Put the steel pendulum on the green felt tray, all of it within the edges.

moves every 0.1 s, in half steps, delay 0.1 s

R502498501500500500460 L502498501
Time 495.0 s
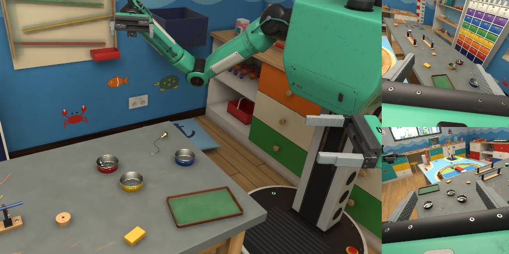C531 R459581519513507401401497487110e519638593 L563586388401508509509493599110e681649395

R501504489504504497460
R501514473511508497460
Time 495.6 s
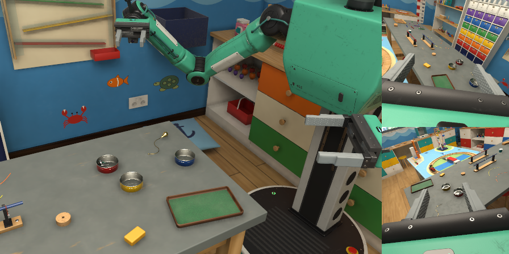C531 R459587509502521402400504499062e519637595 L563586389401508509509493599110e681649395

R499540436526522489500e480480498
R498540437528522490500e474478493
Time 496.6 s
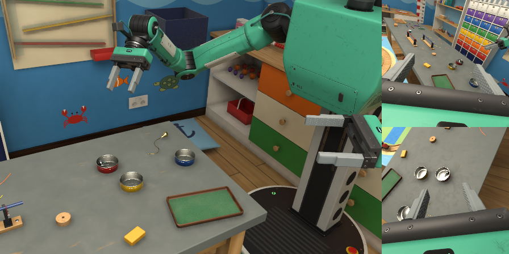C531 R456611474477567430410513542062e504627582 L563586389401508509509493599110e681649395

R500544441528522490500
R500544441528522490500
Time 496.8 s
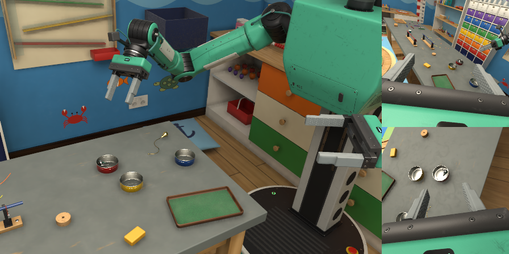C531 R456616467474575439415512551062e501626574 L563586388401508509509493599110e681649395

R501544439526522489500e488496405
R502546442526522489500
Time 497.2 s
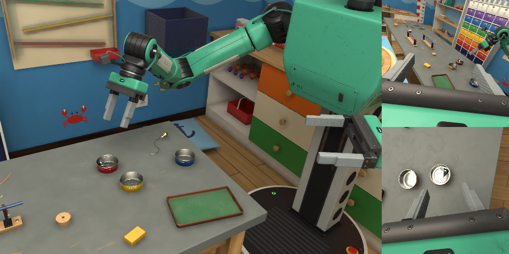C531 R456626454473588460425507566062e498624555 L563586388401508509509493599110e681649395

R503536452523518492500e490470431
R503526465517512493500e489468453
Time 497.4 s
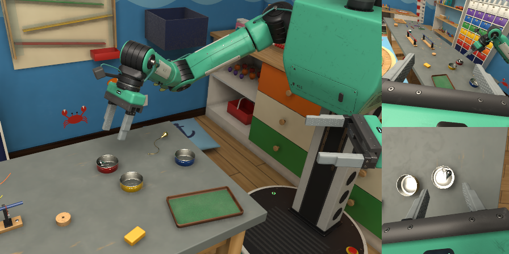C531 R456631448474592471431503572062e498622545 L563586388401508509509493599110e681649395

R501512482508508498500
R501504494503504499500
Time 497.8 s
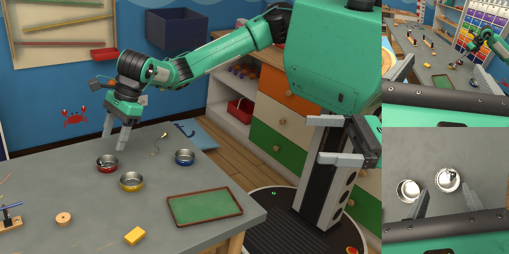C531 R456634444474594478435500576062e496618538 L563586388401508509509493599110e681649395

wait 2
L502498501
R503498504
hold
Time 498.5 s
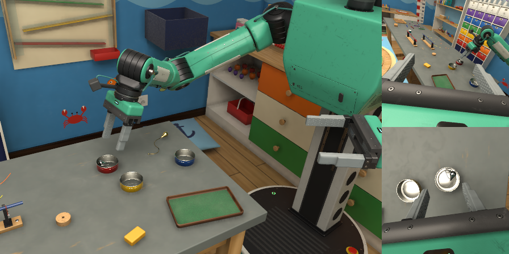C531 R456634444474594478435500576062e496618538 L563586388401508510509493599110e681649395

R496506503501510494460
R492514502501522489460e498490487
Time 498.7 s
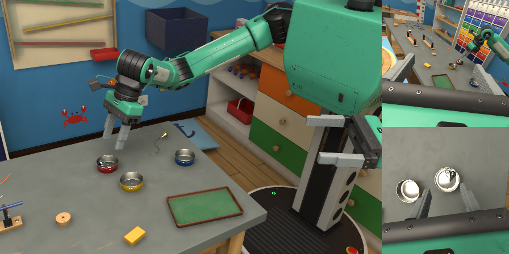C531 R456634444474594478435500576043e496618538 L563586388401508510509493599110e681649395

R490520501503528486468e493482487
R487522502503530486500e496484482
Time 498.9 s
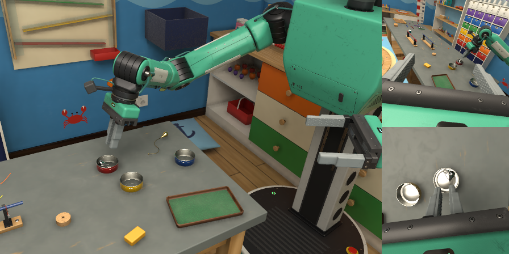C531 R455636444477595481443502582003e496617537 L563586388401508510509493599110e681649395

R487522502503532486500
R488522501503532486500
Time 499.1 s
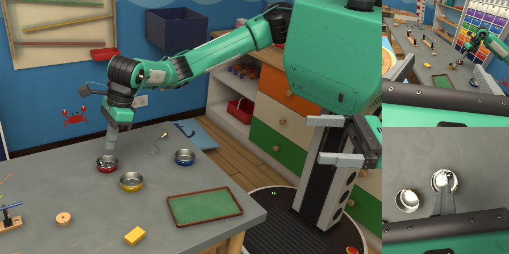C531 R454639444481597485453504588000e496616535 L563586388401508509509493599110e681649395

R488522501504532484500
R488522501504532484500e503490474
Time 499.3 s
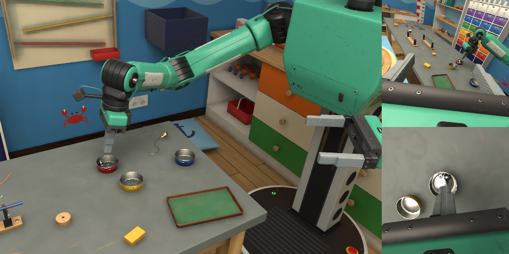C531 R452642444484598488464505593000e496615533 L563586388401508509509493599110e681648395

R490518501502528488500e495482484
R493516501501524489500e497486485
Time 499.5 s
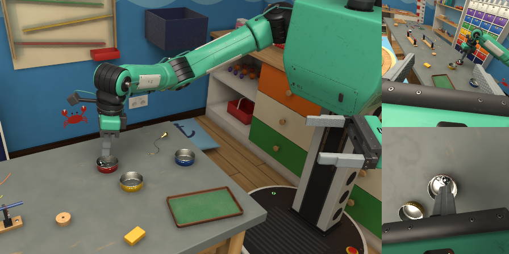C531 R451644444489599492476506597000e496614530 L563586388401508509509493599110e681649395

R496516503501514494500
R499516502
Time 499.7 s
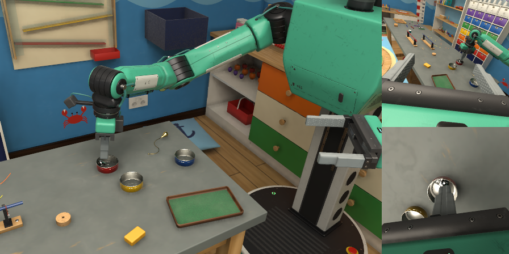C531 R450646444492599493484506598000e496613529 L563586388401508509509493599110e681649395

R499510502
R500506500
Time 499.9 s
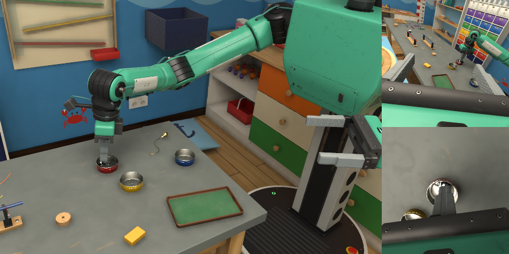C531 R450648444492599493484506599000e496613528 L563586388401508510509493599110e681649395

R503502495
R507500488
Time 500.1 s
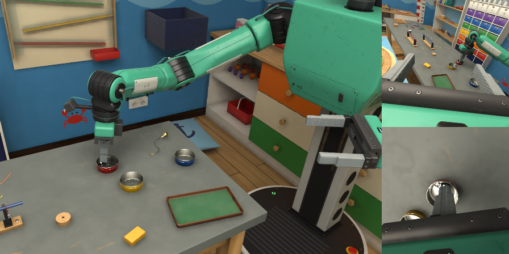C531 R450649444492599493484506599000e496614528 L563586388401508510509493599110e681649395

R509500484
R511500483
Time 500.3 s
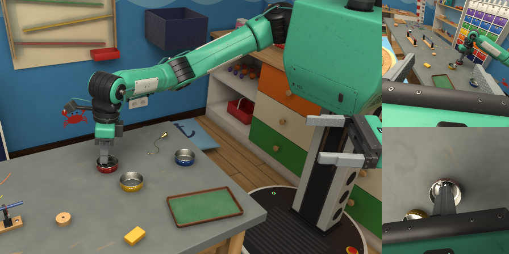C531 R451648442492599493484506599000e497613527 L563586388401508510509493599110e681649395

R512500486
R513498489
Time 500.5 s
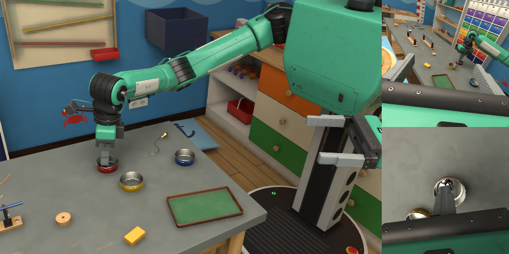C531 R452648440492599493484506599000e497613526 L563586388401508510509493599110e681649395

R508488493
R504476500500500500530
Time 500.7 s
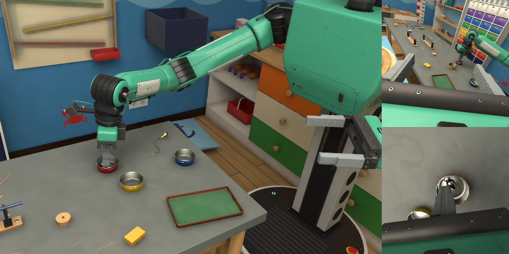C531 R453648439492599493484505599000e497613525 L563586388401508510509493599110e681649395

R497476510503498495500
R494484519507496490500
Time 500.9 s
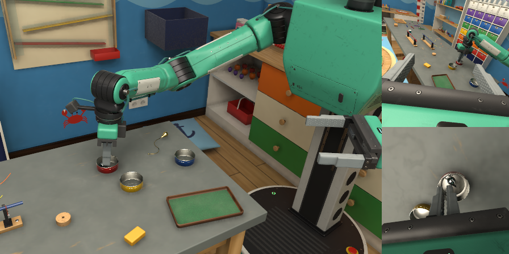C531 R453646439492599493484505599017e497612524 L563586388401508510509493599110e681649395

R494490519510496490500
R496490516507496490500
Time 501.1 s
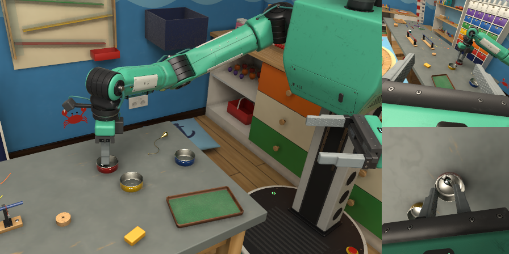C531 R452645441497600497482503598030e496610523 L563586388401508510509493599110e681649395

R497494510
R499496506
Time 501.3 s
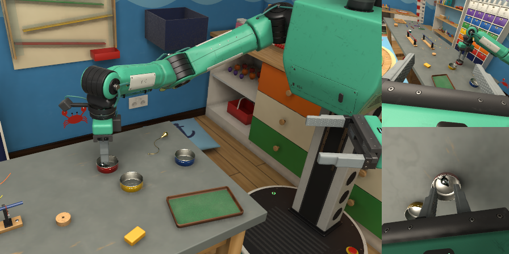C531 R451644442500600499481501598030e496608522 L563586388401508510509493599110e681649395

hold
hold
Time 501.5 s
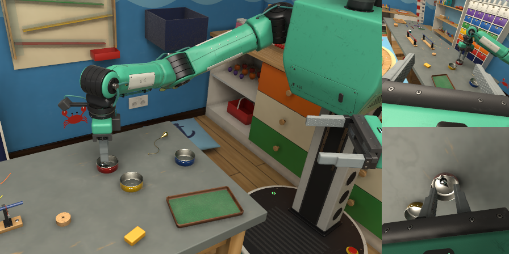C531 R451644442500600499481501598030e496608522 L563586388401508510509493599110e681649395

R502502501500494504492
R503504499500488509500
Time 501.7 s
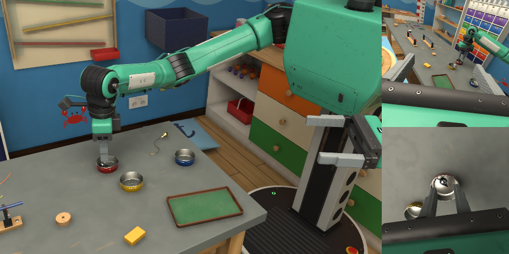C531 R451644442500600499481501598030e496608522 L563586388401508510509493599110e681649395

R503506499499486511500
R503506499499488511500
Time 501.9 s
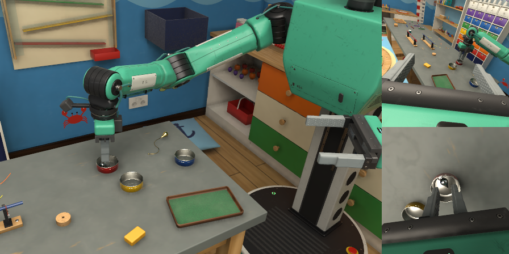C531 R452645442496600499476500597022e496609523 L563586388401508510509493599110e681649395

R501512503499492506500
R499516502
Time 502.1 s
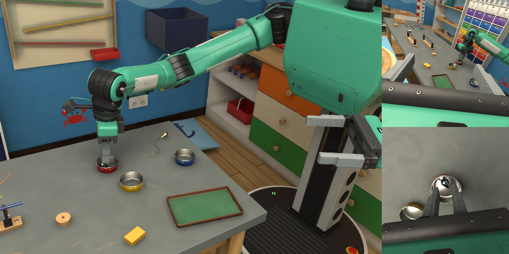C531 R452646442492600498472499596022e496610525 L563586388401508510509493599110e681649395

R497520501499500502500
R498520499
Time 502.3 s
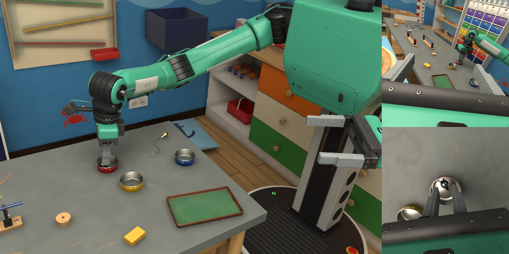C531 R451648442492600498471500596022e496610525 L563586388401508510509493599110e681649395

R497518501
R499514502
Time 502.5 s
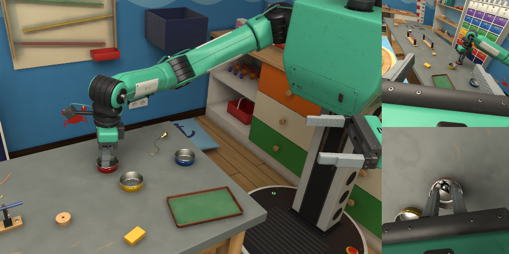C531 R451650442491600498471499596022e496611525 L563586388401508510509493599110e681649395

hold
hold
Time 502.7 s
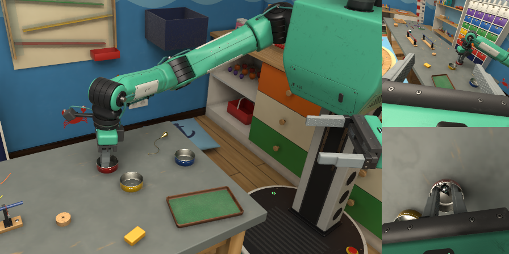C531 R451652442491600498471499596022e497612525 L563586388401508510509493599110e681649395

R501498503500500500491
hold
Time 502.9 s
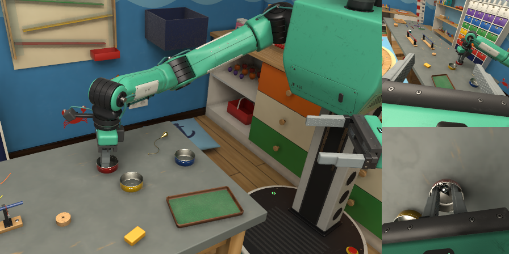C531 R451652442491600498471499596021e497612525 L563586388401508510509493599110e681649395

hold
R502498501500500500496
hold
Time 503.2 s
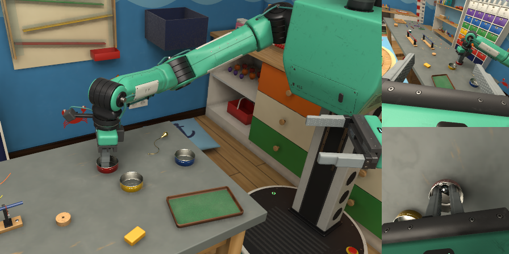C531 R451652442492600498471499596015e497612525 L563586388401508510509493599110e681649395

hold
hold
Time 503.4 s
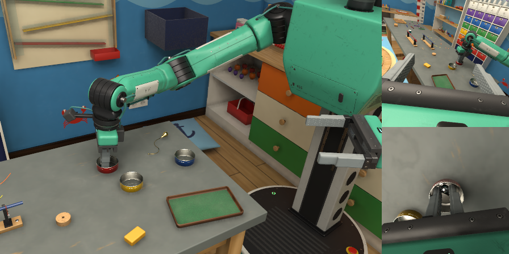C531 R451652442492600498471499596015e497612525 L563586388401508510509493599110e681649395

R499486502
R499470502500498500500
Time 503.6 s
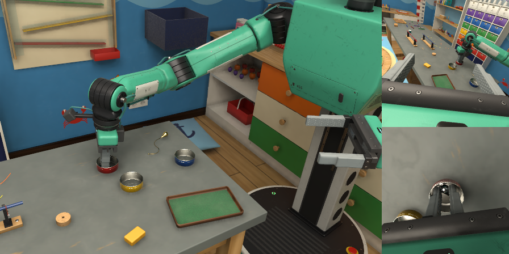C531 R451652442492600498471499596015e497612525 L563586388401508510509493599110e681649395

R499450502497494501500
R498434499496490503500
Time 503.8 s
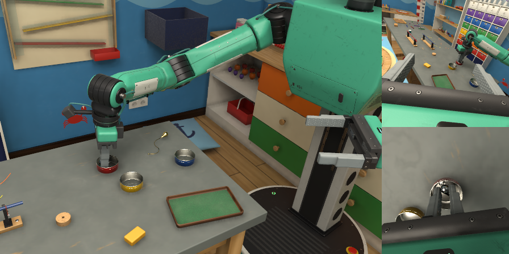C531 R451648442492600498470499595015e496611525 L563586388401508510509493599110e681649395

R495416497496486503500e491466488
R494404494496484503500
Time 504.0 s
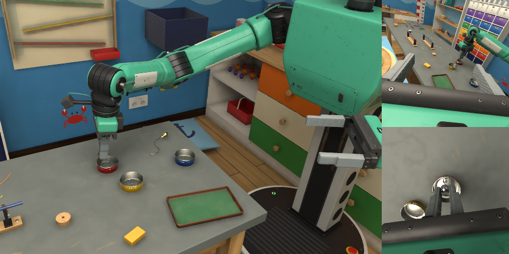C531 R450640441491599496466500594015e495608525 L563586388401508510509493599110e681649395

R496398491495480504500
R498400487496478507500
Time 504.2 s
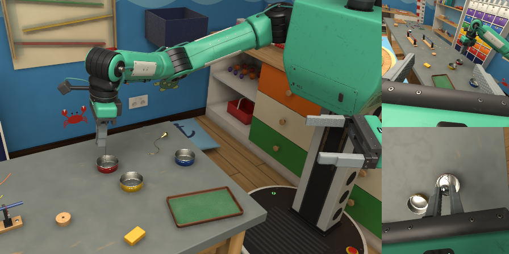C531 R449630440490599494460501592015e494604524 L563586388401508510509493599110e681648395

R511412483494476506500
R528426479495476504500e491456495
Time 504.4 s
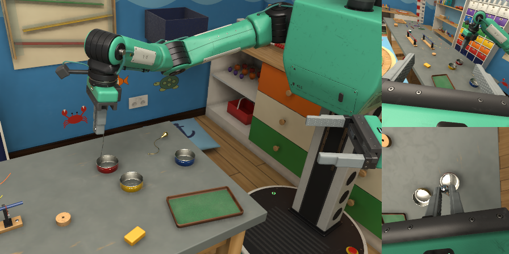C531 R449619439488599491452502588015e492598523 L563586388401508510509493599110e681649395

R547446476495478504500e493468496
R564462471494478506500e495478497
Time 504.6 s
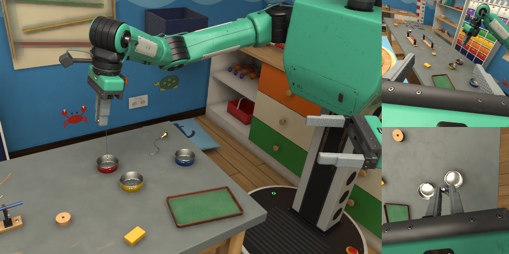C531 R453612436487598489444502583015e491594523 L563586388401508510509493599110e681649395

R581484464495476504500e499490497
R592496461495478504500
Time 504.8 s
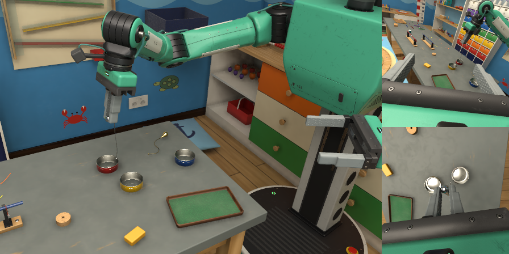C531 R460609432485598486438502578015e491592523 L563586388401508510509493599110e681649395

R596502461494478503500e506508489
R598504462494478503500e504500488
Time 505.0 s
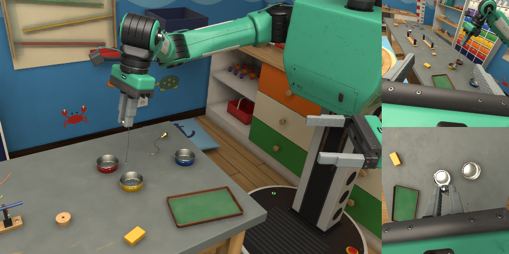C531 R470609428485597483431502573015e491591522 L563586388401508510509493599110e681649395

R598504462495478504500e508500477
R599502460495478504500
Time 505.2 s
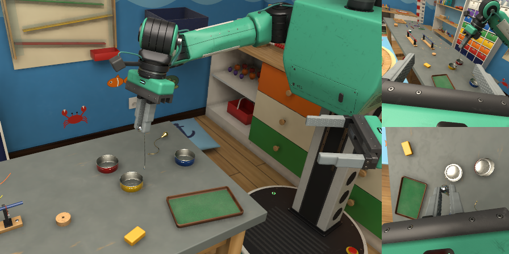C531 R481610423485597479425503567015e491592521 L563586388401508510509493599110e681649395

R597502459495478504500
R596504461495478504500
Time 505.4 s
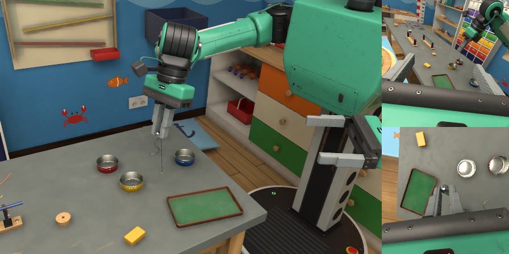C531 R491610419485596477420502560015e493592518 L563586388401508510509493599110e681649395

R595504463495480504500
R592502464494480503500
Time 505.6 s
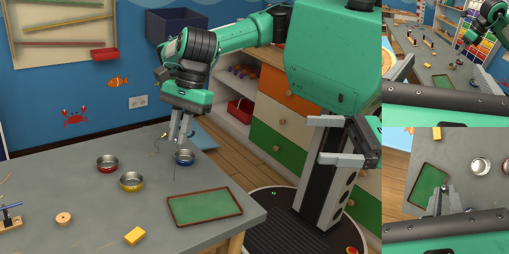C531 R502611414485595474415501553015e494593514 L563586388401508510509493599110e681649395

R581502469496482503500
R566502474496486503500
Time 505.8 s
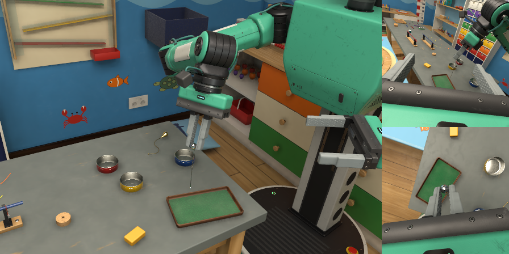C531 R512611410486595471412501547015e497594510 L563586388401508510509493599110e681649395

R548500483496490503500
R533500489497492501500
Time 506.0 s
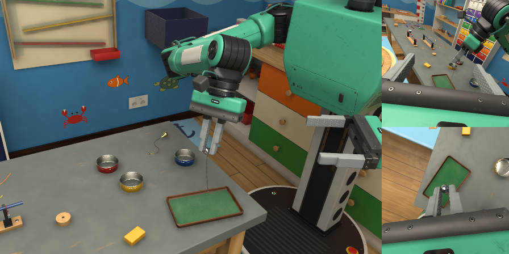C531 R518611407486594469410501543015e499594507 L563586388401508510509493599110e681649395

R515498497
R506498501500498500500
